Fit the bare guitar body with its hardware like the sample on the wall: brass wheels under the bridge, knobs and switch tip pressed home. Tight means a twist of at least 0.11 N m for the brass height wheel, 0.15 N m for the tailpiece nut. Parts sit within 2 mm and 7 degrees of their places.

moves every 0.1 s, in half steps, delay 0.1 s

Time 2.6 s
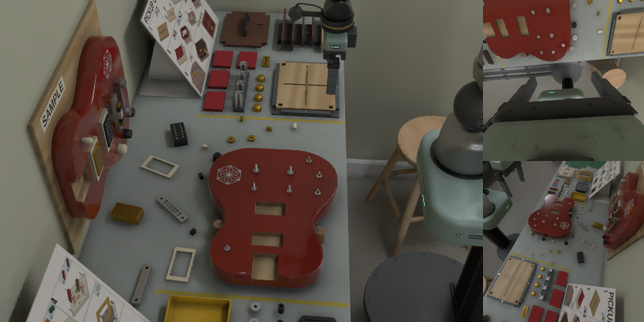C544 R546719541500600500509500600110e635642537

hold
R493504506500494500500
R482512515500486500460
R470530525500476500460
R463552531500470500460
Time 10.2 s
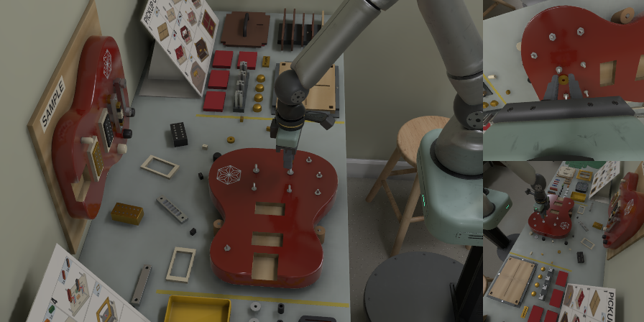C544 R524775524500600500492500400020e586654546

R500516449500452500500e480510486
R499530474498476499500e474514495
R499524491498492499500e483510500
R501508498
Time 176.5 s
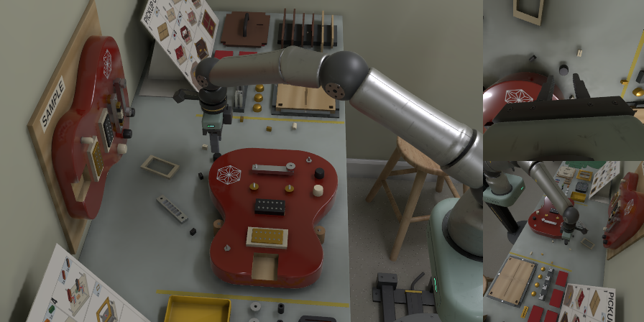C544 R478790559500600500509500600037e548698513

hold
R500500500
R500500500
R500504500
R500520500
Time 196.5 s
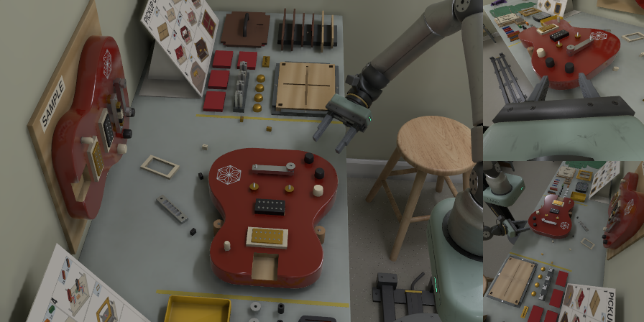C544 R549783549440540431425500566060e623687557

R500554500
R501530498
hold
hold
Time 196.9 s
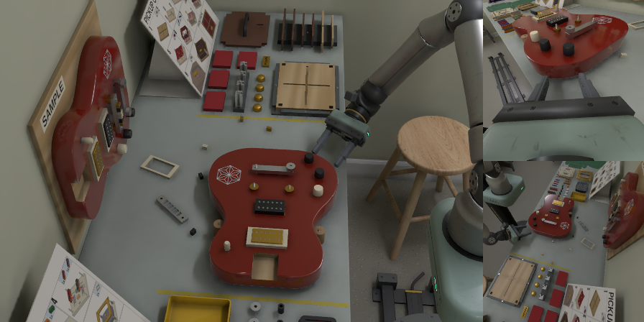C544 R549793549440541431425500566060e623693560

hold
R500500500
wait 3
R499500497 B500499500
R500500494 B500497500
R499500491 B500496500
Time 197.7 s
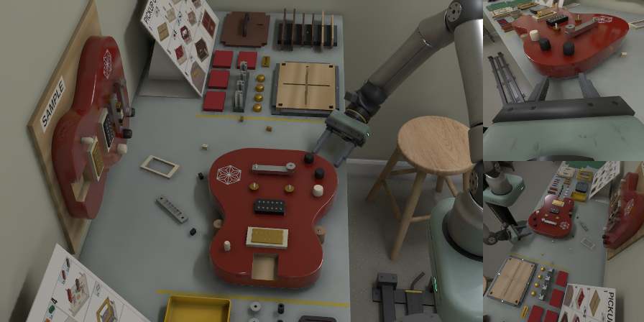C544 R549793549440541431425500566060e623693560

R499500491 B500495500
R498500487 B500493500
R499500485 B500492500
R498500482 B500491500
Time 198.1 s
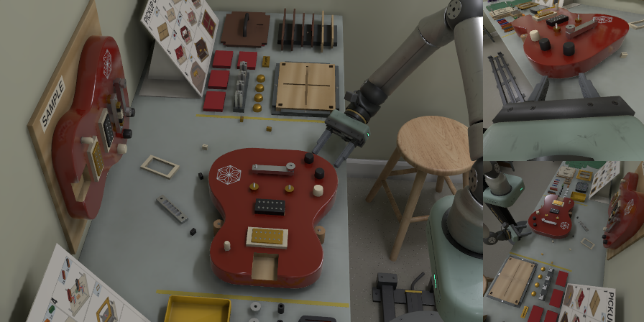C544 R549793549440541431425500566060e623692563

R497500480 B500490500
R497500478e493494495 B500488500
R498500476 B500487500
R498500476 B500487500
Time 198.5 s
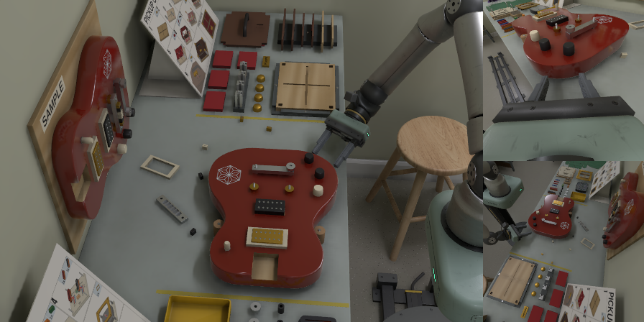C544 R549793549440541431425500566060e623690567

R499500474 B500487500
R498500471 B500486501
R496500469 B500485501
R496500469 B500484500
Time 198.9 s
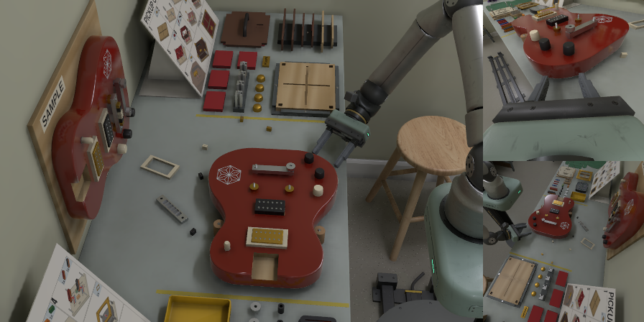C544 R549793549440541431425500566060e623689573

R496500469 B500484500
R497500467 B500484500
R499500468 B500483500
R498500470 B500483500
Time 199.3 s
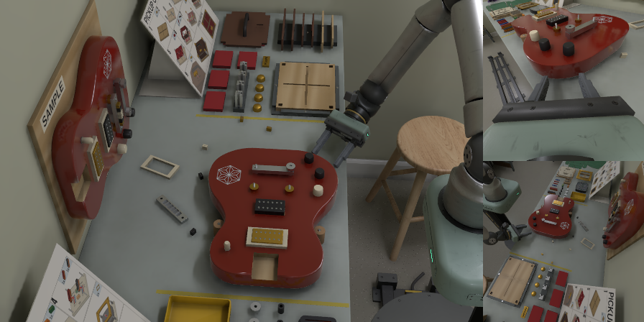C544 R549793549440541431425500566060e624689580

R496498469 B500484500
R496500469 B500484500
R496500469 B500484500
R496500469 B500485500
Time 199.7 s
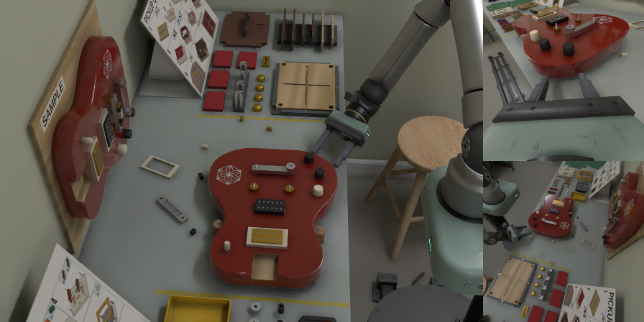C544 R549793549440541431425500566060e625688587

R498500470 B500486500
R499500474 B500486500
R498500476 B500487501
R496500475 B500488501
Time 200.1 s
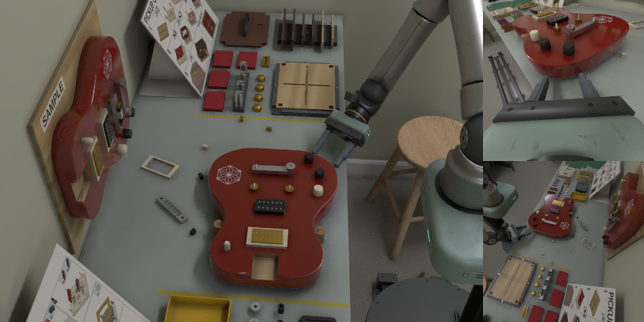C544 R549793550440541431425500566060e625689593

R497500478 B500489500
R499500480 B500489500
R498498482 B500490500
R499500485e494500500 B500492500
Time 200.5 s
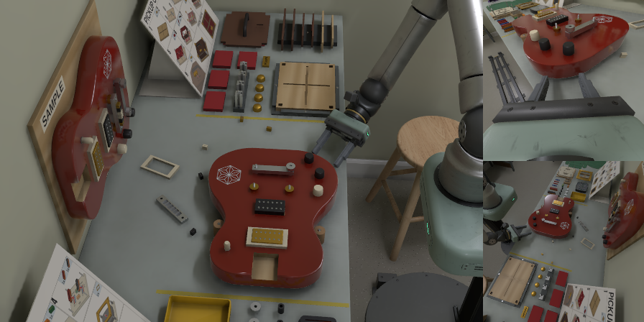C544 R549793549440541431424500566060e626689598

R499500485 B500494500
R498500489 B500495500
R498500493 B500496500
R499500496 B500497500
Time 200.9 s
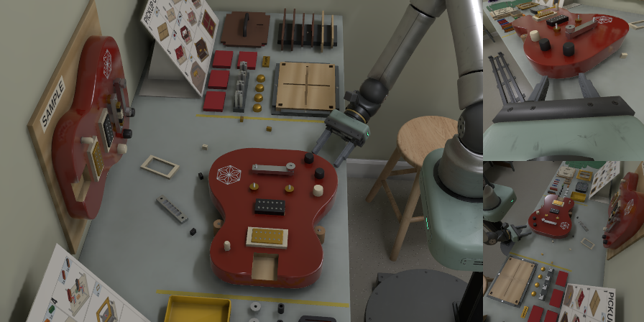C544 R548793549440541431424500566060e625689601

R501500496
hold
hold
hold
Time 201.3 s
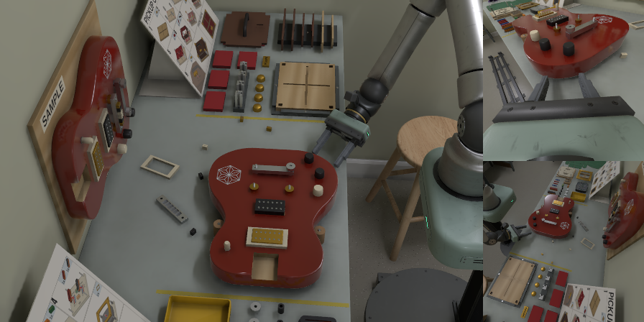C544 R549793549440541431424500565060e625689601

R498470499e519482490
R492440499e525454473
R475428499500496500500e499442461
R452432497500492500500
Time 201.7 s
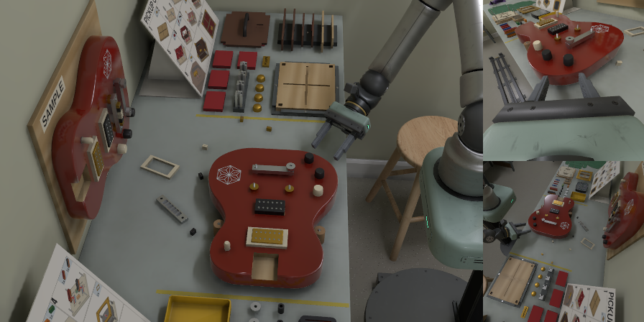C544 R546782549441541430424500565060e628681596

R429448495500490500500
R412466495499488502500
R401488496499486502500
R400502495500486500500
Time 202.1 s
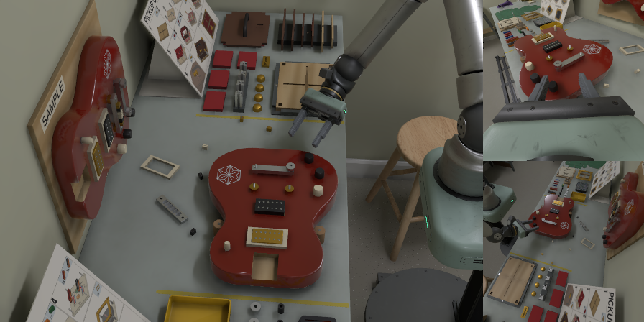C544 R528774548448541425418500557060e614679592

R398508494500488500500
R396510494500488500500
R395512496500486500500
R397512496500486500500
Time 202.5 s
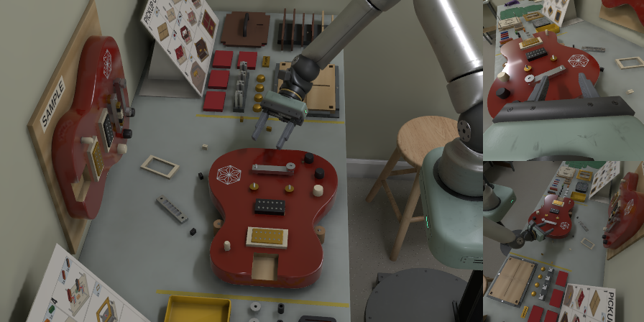C544 R504776547457541420412500548060e594688592

R399512497500486500500
R398512494500486500500
R396514494500488500500
R395512496499488502500
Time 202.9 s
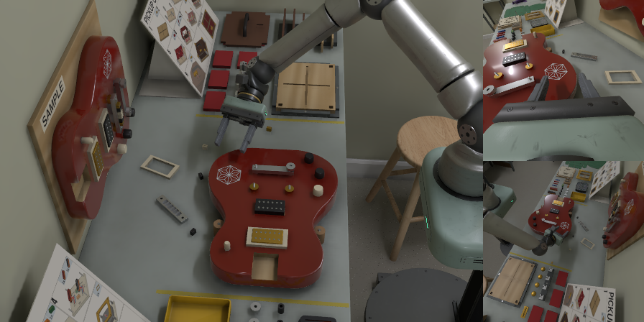C544 R481779546466541415407501537060e574702586

R396512498499488502500
R401516498500488500500
R416528497500490500500
R433542497499492502500
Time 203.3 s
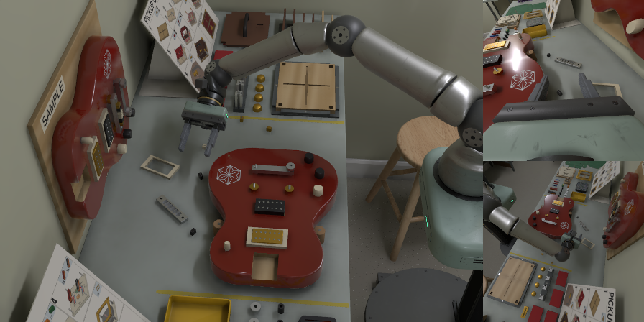C544 R460783545475541412404501528060e555724575

R462550499
R487552500
R499532504
hold
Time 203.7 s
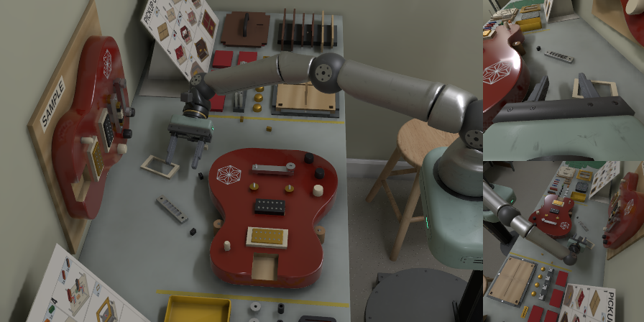C544 R455793544476540412403500526060e550739569

R501500503502500501500
hold
R500500500
hold
hold
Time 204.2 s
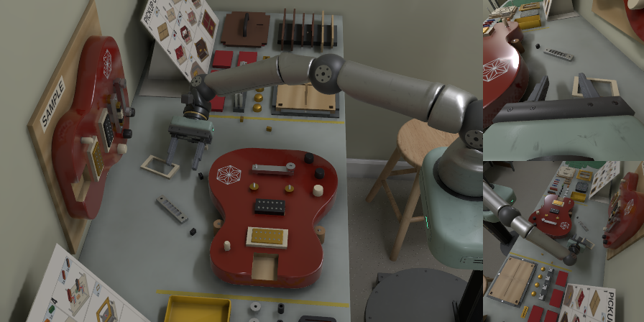C544 R455793544476541412403500526060e550738569

R500490487512488496500
R501480473525476494475
R508486456538468495500
R517498453544462495500
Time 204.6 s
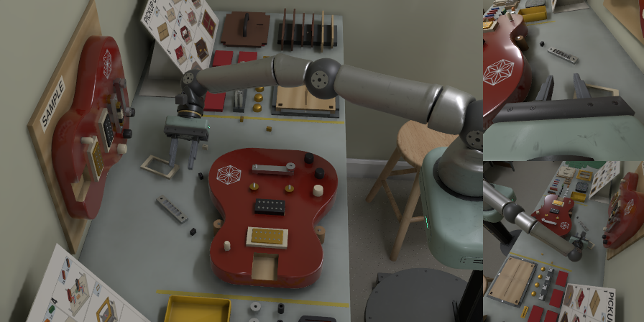C544 R456790539491556418401500511035e545736560

R517502453548458498500
R512504455548458503500
R504500459549458507500
R496502458547458511500
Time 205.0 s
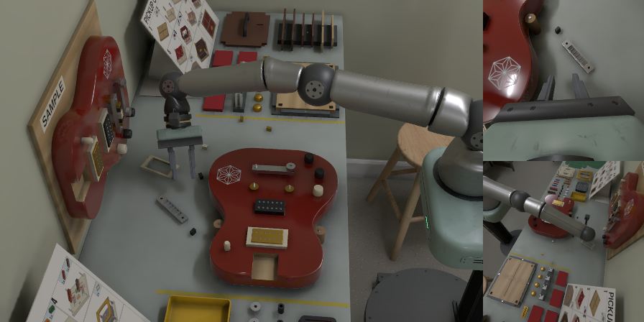C544 R459791529512583445402500479035e539729545

R485500458544460514500
R478498460542460518500
R474498461543460522500
R471498462540460523500
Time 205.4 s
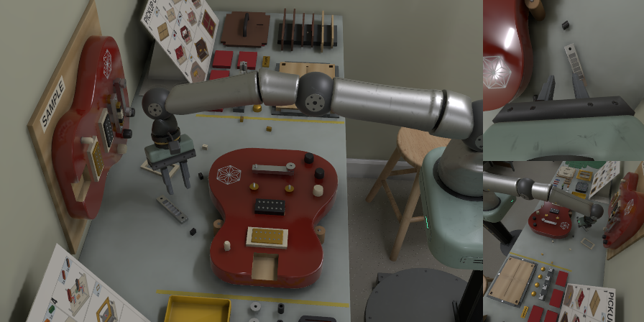C544 R454791520511597480414499449035e537721528

R478510466532466522500
R486522474525474520500
R496514488513486511500
R499504496
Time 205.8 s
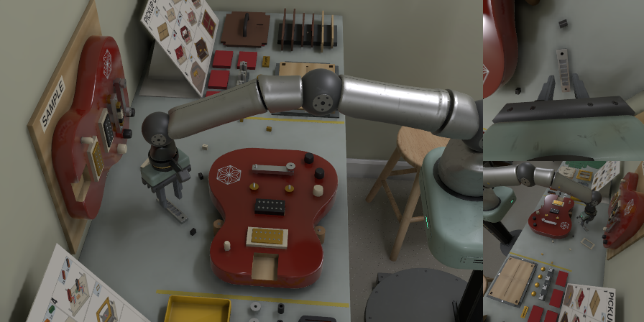C544 R451793514500600500426500433035e539713520

R500500500500500500500
hold
hold
hold
R500520500
